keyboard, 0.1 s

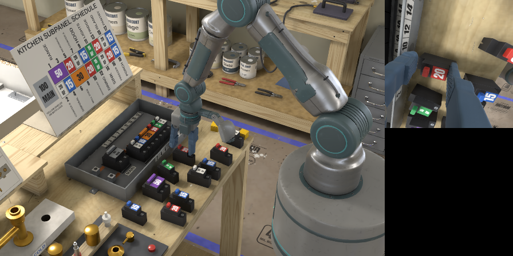R -10 1148 1340, 0 100 0, 89 0 -46, 54. Base. Camera 2065, 0 62 79, 100 0 0

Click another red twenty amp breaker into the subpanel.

-
